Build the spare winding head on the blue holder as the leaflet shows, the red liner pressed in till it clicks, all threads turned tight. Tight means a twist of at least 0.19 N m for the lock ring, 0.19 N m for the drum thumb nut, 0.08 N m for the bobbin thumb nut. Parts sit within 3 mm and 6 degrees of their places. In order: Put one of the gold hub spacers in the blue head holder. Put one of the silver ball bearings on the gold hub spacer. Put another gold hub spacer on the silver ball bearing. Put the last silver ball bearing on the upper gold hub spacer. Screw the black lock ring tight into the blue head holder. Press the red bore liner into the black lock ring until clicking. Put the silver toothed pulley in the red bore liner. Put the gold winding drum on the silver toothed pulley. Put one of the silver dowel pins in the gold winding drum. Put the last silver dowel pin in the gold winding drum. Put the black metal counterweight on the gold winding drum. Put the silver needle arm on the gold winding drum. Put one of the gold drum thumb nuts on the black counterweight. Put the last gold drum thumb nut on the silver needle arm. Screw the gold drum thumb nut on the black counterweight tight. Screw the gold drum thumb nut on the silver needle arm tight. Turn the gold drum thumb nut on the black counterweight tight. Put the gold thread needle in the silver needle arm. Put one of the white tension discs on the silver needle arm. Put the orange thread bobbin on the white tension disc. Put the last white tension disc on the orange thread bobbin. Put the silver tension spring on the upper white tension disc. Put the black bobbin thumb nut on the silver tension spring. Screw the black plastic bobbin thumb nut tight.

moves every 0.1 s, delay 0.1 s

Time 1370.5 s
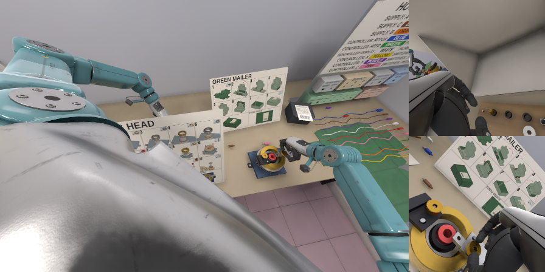C558 R593641312501600500486500599009t516529606i518564607m507544571e596586217 L451639352500600500426500567012t517472607i518434607m506456574e406545328 E539558

R500500499500524500500i501494498m500500499
R499501500500521500500t503508497i501493497m500500498
R499501500500516500500
R499501500500509500500t503509496i501492497
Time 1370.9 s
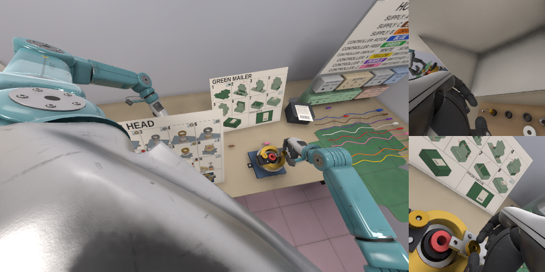C558 R593641312500600500518500598009t516530607i518564607m507544569e591590216 L451639352500600500426500567012t517472607i518434607m506456574e406545328 E539558

hold
Rt504510495m500500499
R498501500500500500500t505511495i502491496
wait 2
R498501501500497500500t502506498i500495498
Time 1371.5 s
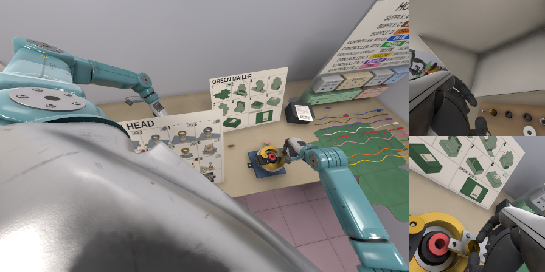C558 R593640312501600500523500597009t516530607i518564608m507544568e591591216 L451639352500600500426500567012t517472607i518434607m506456574e406545328 E539558

R498501501500492500500t499500500i499500500
R498501501499482500500t499499500i499501500
R498501501499473500500t499498500i500502500
R500501500500469500500t500497501i500503500
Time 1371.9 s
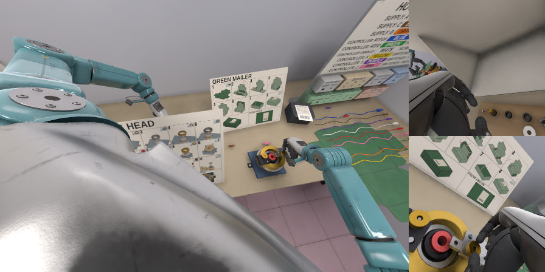C558 R592641312501600500500500600010t515529607i518565608m507544568e594587216 L451639352500600500426500567012t517472607i518434607m506456574e406545328 E539558

R501500500500470501500t503504499i501497499m500500506
R501499501500478501500t503506498i501495498m500500505
R500499501500487500500i501494498m500500503
R500500500500494500500m500500499
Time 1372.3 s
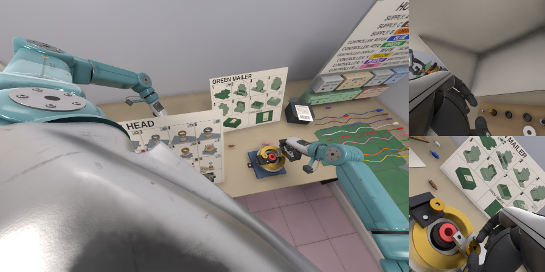C558 R593641312500600500468500595010t517529607i518564607m507544572e598583220 L451639352500600500426500567012t517472607i518434607m506456574e406545328 E539558

Rt500505498m500500498
R499500500500499500500t500506497i501495498m500500498
R499500500500501500500i501494498
R499500500500506500500
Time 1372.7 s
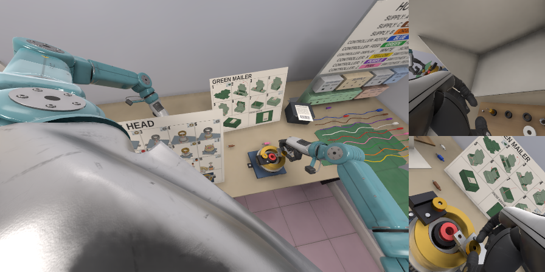C558 R593641312500600500466500594009t517530607i518564607m507544570e598583220 L451639352500600500426500567012t517472607i518434607m506456574e406545328 E539558

R500500500500513500500t500508496i501493497m500500499
R500500499500519500500
R500500499500523500500t502510496i501492497m500500498
R500500499500524500500
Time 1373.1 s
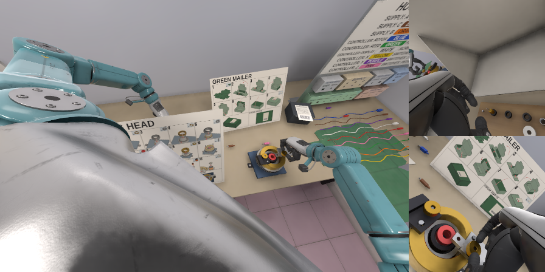C558 R593641312500600500490500600009t515530606i518564607m507544569e596586217 L451639352500600500426500567012t517472607i518434607m506456574e406545328 E539558

R500500499500524500500t503510496i501491496
R499500500500521500500
R499501500500517500500t505511495i502490495m500500499
R499501500500510500500t505512494i502489495
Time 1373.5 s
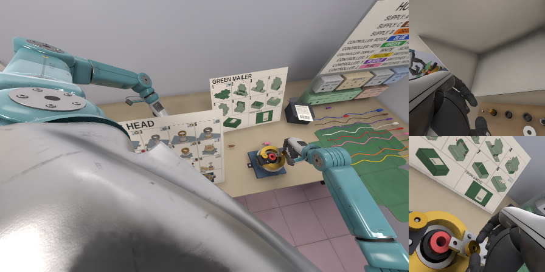C558 R593641312500600500520500598009t514530607i518564607m507544568e592590216 L451639352500600500426500567012t517472607i518434607m506456574e406545328 E539558

hold
Rt506513494i502488495m500500499
hold
Rt506515493i502488494m500500499
R498501500500498500500t503508497i501494497
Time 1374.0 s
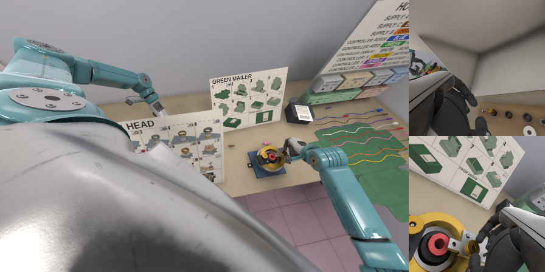C558 R593640312500600500523500597009t514530607i519563608m507544566e591590216 L451639352500600500426500567012t517472607i518434607m506456574e406545328 E539558

R497501500500495500500t499500500i499500500m500500501
R498501500500488500500t500499500i500501500m500500501
R498501501499478500500t500498500i500502500
R499501501499471500500t500497500i500503500
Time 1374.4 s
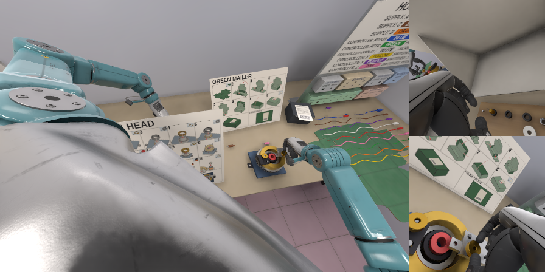C558 R592641312500600500506500600010t514529607i518565608m507544567e594588216 L451639352500600500426500567012t517472607i518434607m506456574e406545328 E539558

R500500500500468500500t500496500i500503500
R501499500501473500500t504505500i499500500m499500507
R501499500500483500500t504505500i499500500
R500500501500491500500
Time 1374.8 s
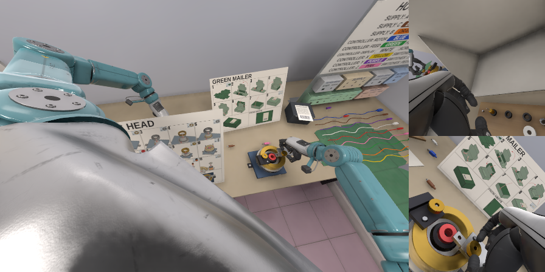C558 R592641312501600500469500595010t516530607i517566608m506543572e598583219 L451639352500600500426500567012t517472607i518434607m506456574e406545328 E539558

R500500501500496500500t501498499i500499500m500500502
Rt501501498i501496499m500500499
Rt501502498
R500500500500503500500t501503499i501496499m500500498
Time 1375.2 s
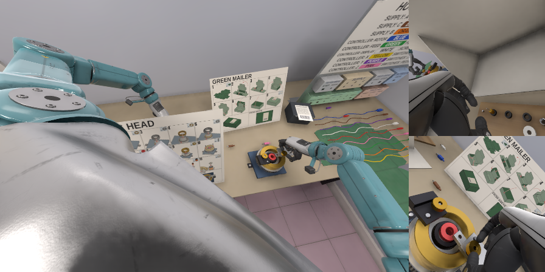C558 R593641312501600500466500594010t517529606i518564607m506544573e598582220 L451639352500600500426500567012t517472607i518434607m506456574e406545328 E539558

R500500500500510500500t500505499i500496499m500500498
R500500499500516500500t501506498m500500498
R500500499500521500500i500495498m500500498
R500501499500524500500t502507497i501494497
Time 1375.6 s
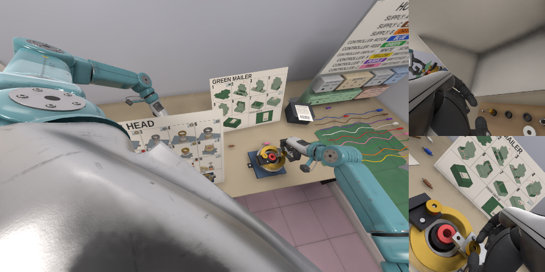C558 R593641312501600500486500599009t516530607i518564608m506544571e597585217 L451639352500600500426500567012t517472607i518434607m506456574e406545328 E539558

R499501499500525500500t502508497i501493497m500500498e492509495
R499501499500523500500
R499501500500519500500t504509496i502492497
R499501500500513500500
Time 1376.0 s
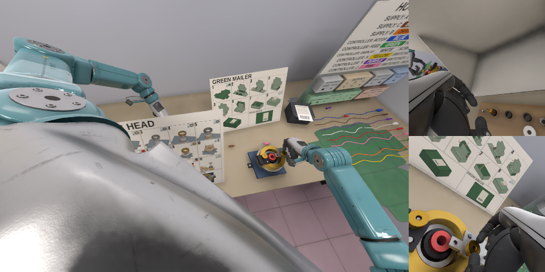C558 R593641312500600500518500598009t515530607i518564607m506544569e594588216 L451640352500600500426500567012t517472607i518434607m506456574e406545328 E539558

R498501500500506500500
Rt505511495i501491496m500500499
hold
hold
R498501500500497500500t503506498i501495498
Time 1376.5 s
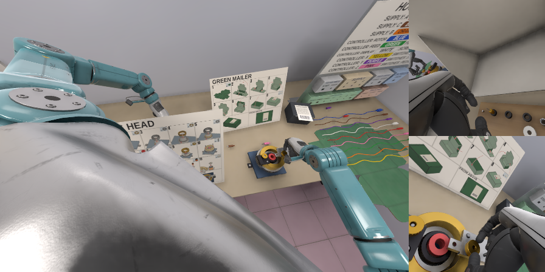C558 R593641312500600500523500597009t515530607i518564608m506544568e593589216 L451640352500600500426500567012t517472607i518434607m506456574e406545328 E539558

R498501501500492500500t501500500i501500500m500500501
R498501501499482500500t500499500i501501500
R498501501499473500500t499498500i500502500
R499501500500469500500t499497500i499502500
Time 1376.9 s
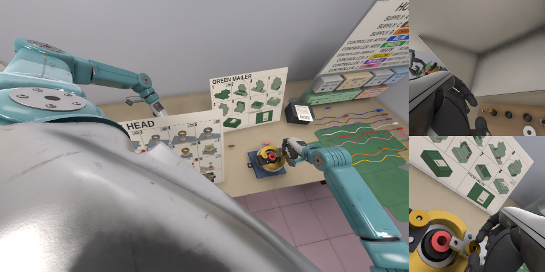C558 R592641312500600499499501600010t515529607i519565608m506544569e596586217 L451640352500600500426500567012t517472607i518434607m506456574e407545328 E539558

R501500500500470500500t503500500i499497500m500500506
R501499501500478500500t503500500i500495500
R500499501500487500500i499500500
R500501499500494500500t501504498i500498498m500501500
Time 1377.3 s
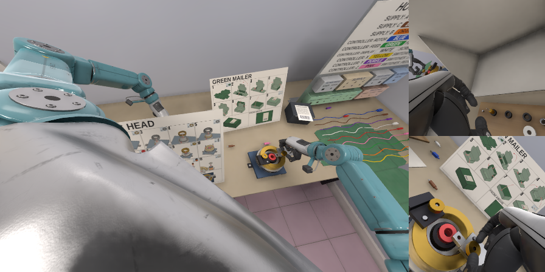C558 R592641313501600500467500595010t517528607i518563608m506543574e599581220 L451640352500600500426500567012t517472607i518434607m506456574e407545328 E539558

Rm500500498
Rt501505499i501496499m500500497
R501500500500501500500
R500500500500506500500i501495499m500500498
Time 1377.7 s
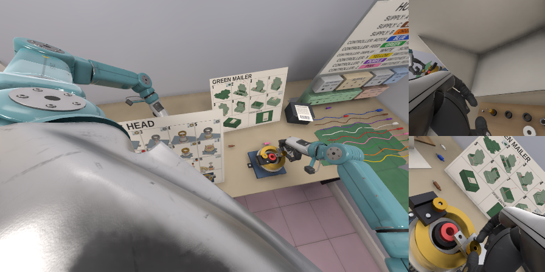C558 R592641312500600500466500594009t518529606i518564608m506544572e599581220 L451640352500600500426500567012t517472607i518434607m506456574e407545328 E539558

R500500500500513500500t500505498
R500501499500519500500t501506497i501494497m500500498
R500501499500523500500
R501501499500525500500t502508497i500493497
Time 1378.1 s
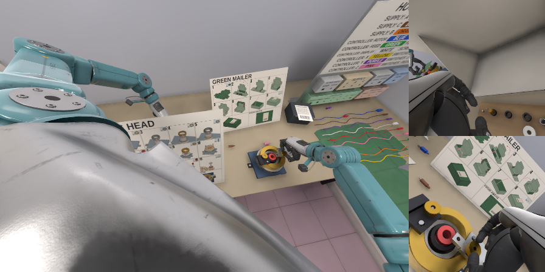C558 R592641312501600500490500600009t516529607i519564607m506544570e598584217 L451640352500600500426500567012t517472607i518434607m506456574e407545328 E539558

R501500500500524500500
R501500500500521500500t503509497i501492497m500500499
R502500500500517500500
R500501500500510500500t503510495i502491496m500500499
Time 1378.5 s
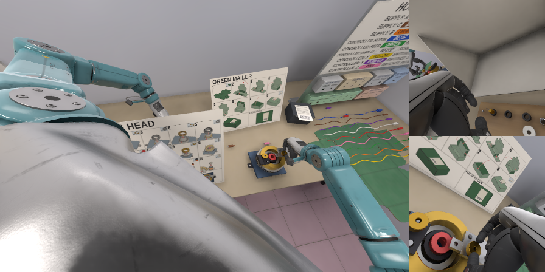C558 R593641312500600500520500598009t516529607i518564608m506544569e594588216 L451640352500600500426500567012t517472607i518434607m506456574e407545328 E539558

hold
Rt503512495i501490496m500500499
hold
Rt504513494i501489495m500500499
R500501500500498500500t502507497i501494497
R500501500500495500500t501500500i501500500m500500501
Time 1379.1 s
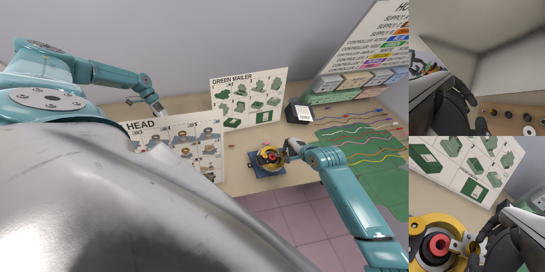C558 R593641312501600500522500598009t516529607i518564608m506544567e593589216 L451640352500600500426500567012t517472607i518434607m506456574e407545328 E539558

R500501500500488500500t500499500i500501500m500500501
R499501500500478500500t499498500i500502500
R500501500500471500500t499497500i500503500
R501500501500469500500t499496500i500503500
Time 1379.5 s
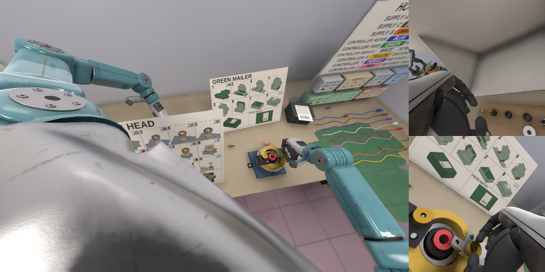C558 R592641312501600500494500600012t515528607i518566608m506544568e598585217 L451640352500600500426500567012t517472607i518434607m506456574e407545328 E539558

R500499501500474501500t502505500i499500500m500500506
R500499501500483501500t502505500i499500500
R500499501500491500500
R500499500500496500500t501500499i500498500
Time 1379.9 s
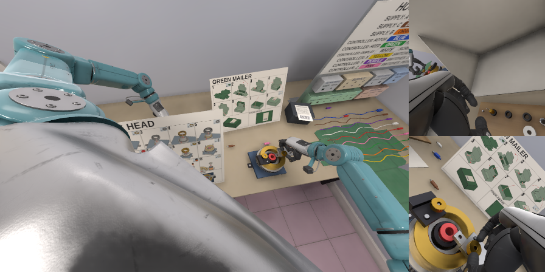C558 R593641312500600500467500594010t517530607i517567608m506543574e599581220 L451640352500600500426500567012t517472607i518434607m506456574e407545328 E539558

R500500500500498500500t501501498i501496499m500500499
Rt501502498m500500498
R500500501500503500500i500496499m500500497
R500500500500510500500t500504499i500496499
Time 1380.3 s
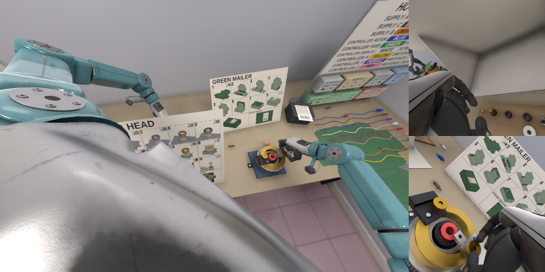C558 R593641312500600500467500594010t517529606i518564607m506544572e599581220 L451640352500600500426500567012t517472607i518434607m506456574e407545328 E539558

R500500500500517500500t500505498m500500498
R500500499500521500500t501506498i501495499
R499500499500524500500t502507497i501495498m500500499
R499501499500525500500t502508497i501494498m500500499
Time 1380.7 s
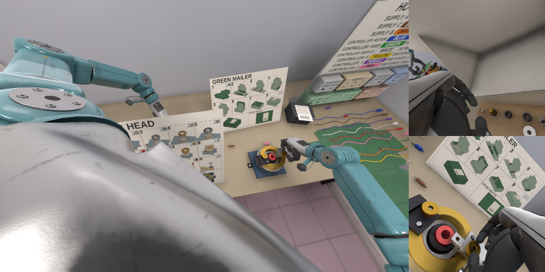C558 R593641312500600500495500600009t516530606i518564608m506544570e598584217 L451640352500600500426500567012t517472607i518434607m506456574e406545328 E539558

R499501500500523500500i501493497
R499501500500519500500t503509497m500500498
R499501500500513500500
Rt504510496i501491496
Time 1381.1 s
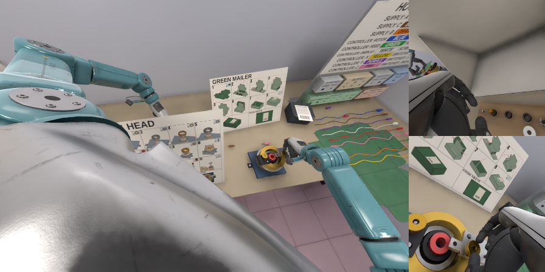C558 R593641312500600500522500598009t515530607i518564608m506544569e594588216 L451640352500600500426500567012t517472607i518434607m506456574e407545328 E539558

hold
Rt505511495m500500499
hold
Rt504509496i502492496
R498501500500497500500t501503499i500497499
R498500501500492500500t500499500i500501500m500500501
R498501501500482500500t500498500
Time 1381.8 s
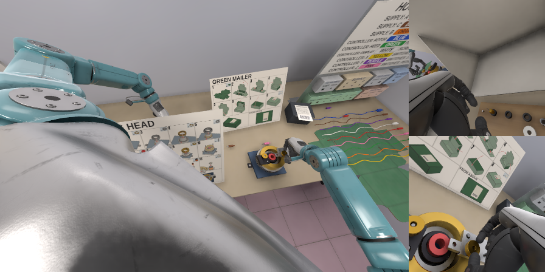C558 R593641312500600500520500598009t515530607i518564608m506544567e595587216 L451640352500600500426500567012t517472607i518434607m506456574e406545328 E539558

R498501501500473500500t500497500i500503500
R501500500500470500500t500496500i500504500
R501499500500470500500t503503500i500497500m500500506
R501499500500478500500t503505500i500495500
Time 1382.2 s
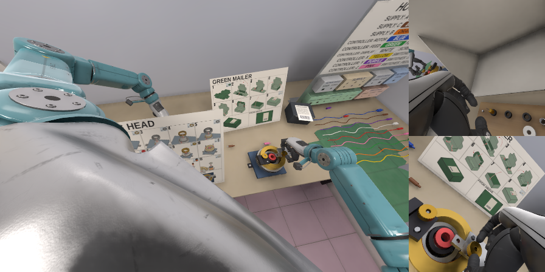C558 R592641312500600500483500599014t515526606i518567608m506544568e600582218 L451640352500600500426500567012t517472607i518434607m506456574e407545328 E539558

R500499501500487500500t502505500
R500500500500494500500t501502500i500500499
R500501500500497500500t500506497i501493497m500500499
Rt501513493i503486492m500500497
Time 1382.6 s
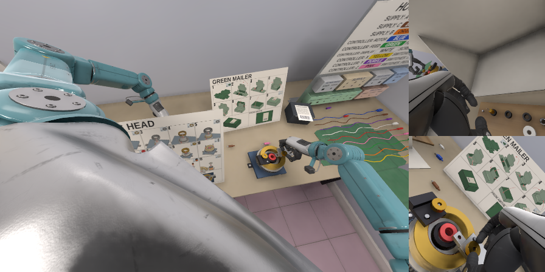C558 R593641312501600500466500594009t517529607i517564608m506543574e600580220 L451640352500600500426500567012t517472607i518434607m506456574e407545328 E539558

R500501500500501500500t502519490i504481489
R500501500500507500500m500500497
R500501499500513500500t502520489i504480489m500500497
R500501500500519500500m500500497
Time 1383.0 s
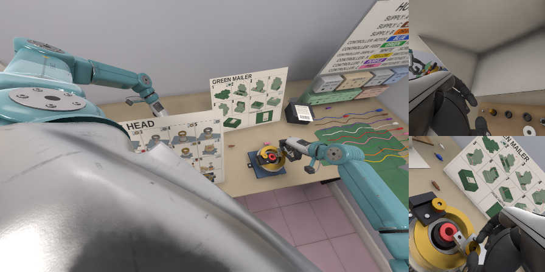C558 R592641312500600500471500596009t516529607i518564608m506543570e600581219 L451640352500600500426500567012t517472607i518434607m506456574e407545328 E539558

R501501500500523500500m500500497
R501501499500525500500i504481489m500500497e496509493
R501501499500525500500
R501501499500522500500m500500497
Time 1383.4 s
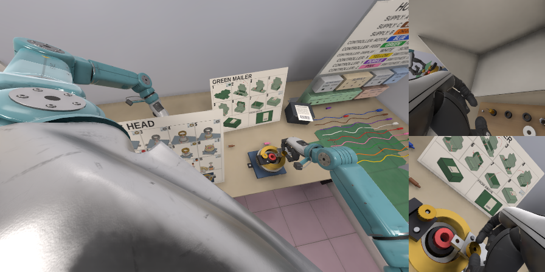C558 R592640312501600500503500600009t514529607i518563608m506544567e598584216 L451639352500600500426500567012t517472607i518434607m506456574e406545328 E539558

R501501499500517500500
R501501499500510500500
Rt508520489m500501498
hold
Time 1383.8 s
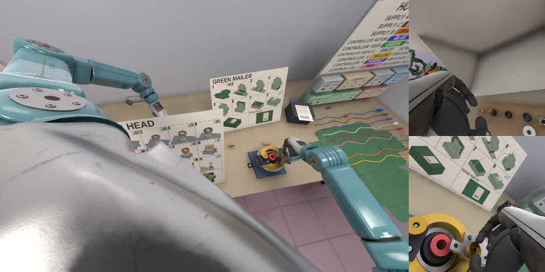C558 R592640312500600500522500598009t512529607i518563608m506544564e596587216 L451639352500600500426500567012t517472607i518434607m506456574e406545327 E539558

hold
Rt505511495i502490495
Rt499500500i500499500m500499501
Rt500499500i500501500
Rt499498500i499502500
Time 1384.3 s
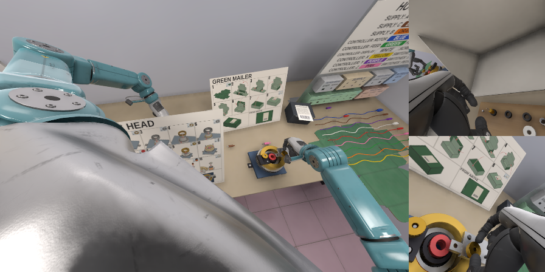C558 R592640312500600500522500597009t512529607i518564608m506544564e595587216 L451639352500600500426500567012t517472607i518434607m506456574e406545327 E539558

Rt499497500i499503500
R500500500t499496500i499503500
Ri500504500
Rt502498500i500503500m500500504
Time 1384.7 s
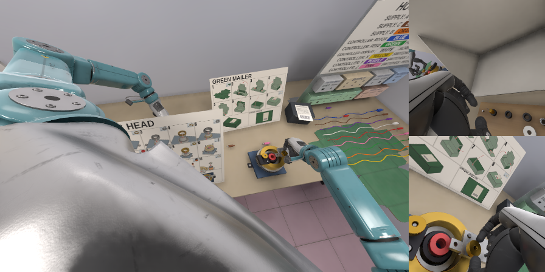C558 R593641312500600500523500597015t511525607i517567608m506544564e595587216 L451639352500600500426500567012t517472607i518434607m506456574e406545328 E539558

Rt504499500m500500506
Rt504500500m500500506
Rt503500500m500500506
Rt502500499m500500505
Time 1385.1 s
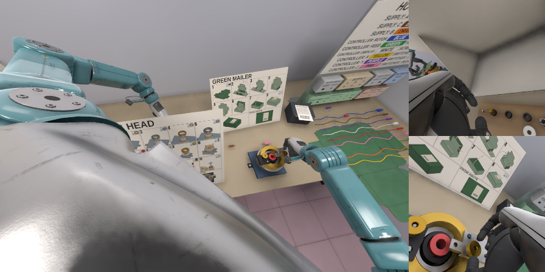C558 R593641312500600500523500597017t515525607i518569608m506543571e595587216 L451639352500600500426500567012t517472607i518434607m506456574e406545328 E539558

hold
R500499500
R500496500
R499492500
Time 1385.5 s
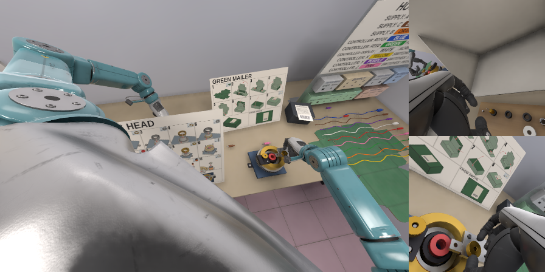C558 R592640312500600500523500597016t516525606i518569608m506543574e596587216 L451639352500600500426500567012t517472607i518434607m506456574e406545328 E539558

R496488500500497500500t500498500i499502499
R491485499500492500500
R485485498500486500500
R477486497500481500500i500501500
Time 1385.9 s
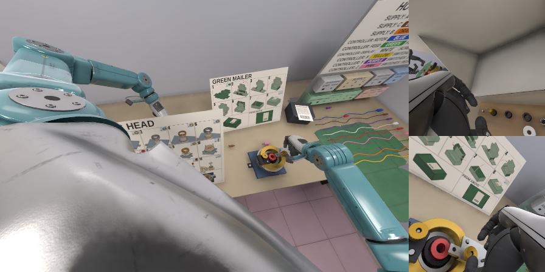C558 R589634312501600500512500599019t516523606i517571607m506543574e598585216 L451639352500600500426500567012t517472607i518434607m506456574e406545328 E539558

R471490496500476500500
R468494495500472500500
R469497496500472501500
R471500496499475501500
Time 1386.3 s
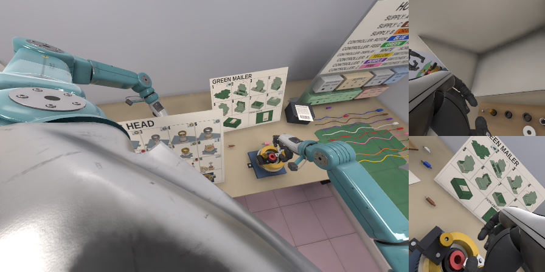C558 R576631310501600500475500597019t516523606i517571607m506543574e600582217 L451639352500600500426500567012t517472607i518434607m506456574e406545328 E539558

R477501497500481500500
R484501498500487500500
R492501499500493500500
R497501500500497501500
